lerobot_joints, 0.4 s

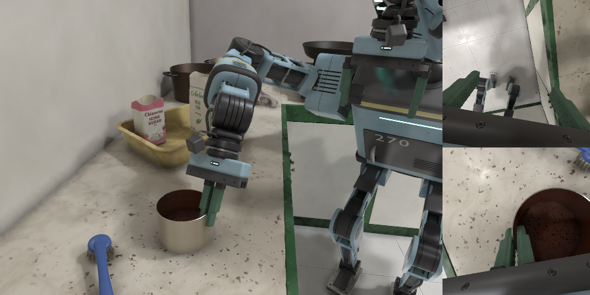R joints -21 144 58 79 98 -52 31, 757 -263 60, 49 8 -87, 17 -98 1, 5. L joints 164 -1 -79 70 116 -109 78, 495 -56 258, 0 0 -100, 0 -100 0, 110. Torso joints 127. Camera 1136 47 439, -73 -53 -42, -59 81 0
{"right_j1.pos": -21.0, "right_j2.pos": 143.8, "right_j3.pos": 57.6, "right_j4.pos": 78.9, "right_j5.pos": 97.7, "right_j6.pos": -52.2, "right_j7.pos": 31.1, "right_grip.pos": 5, "left_j1.pos": 163.9, "left_j2.pos": -0.7, "left_j3.pos": -79.0, "left_j4.pos": 69.9, "left_j5.pos": 116.2, "left_j6.pos": -108.9, "left_j7.pos": 78.1, "left_grip.pos": 100, "t1.pos": 126.9}

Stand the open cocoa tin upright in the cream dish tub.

{"right_j1.pos": -19.6, "right_j2.pos": 143.9, "right_j3.pos": 58.1, "right_j4.pos": 78.5, "right_j5.pos": 98.8, "right_j6.pos": -53.8, "right_j7.pos": 30.3, "right_grip.pos": 0, "left_j1.pos": 163.9, "left_j2.pos": -0.6, "left_j3.pos": -78.9, "left_j4.pos": 70.0, "left_j5.pos": 116.2, "left_j6.pos": -108.9, "left_j7.pos": 78.2, "left_grip.pos": 100, "t1.pos": 126.9}
